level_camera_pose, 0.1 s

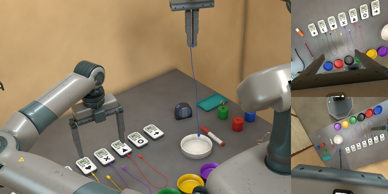R 108 577 1172, 0 100 0, -100 0 -9, 5. L -197 818 971, 0 100 0, 90 0 44, 128. Camera 1043, -4 55 83, 100 7 0
R527644543500600500400500491005 L451704493500600500590500544128

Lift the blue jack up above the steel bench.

R527644543500600500400500491000
